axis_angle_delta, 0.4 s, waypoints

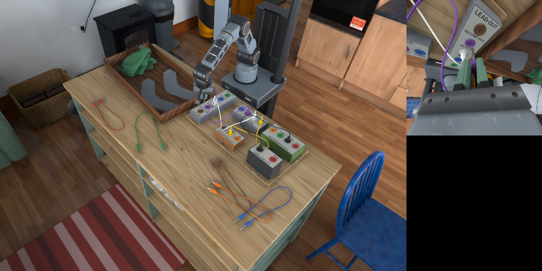R 507 51 186, -25 -17 -95, 62 -79 -2, 13. Base. Camera 1367 851 1171, -49 -46 -74, -69 72 1

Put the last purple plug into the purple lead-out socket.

position: -3.0 -0.3 -4.8; rotation: -0.67 0.72 -0.17 11.4; gripper: 0.0
base: 0.0 0.0 0.0
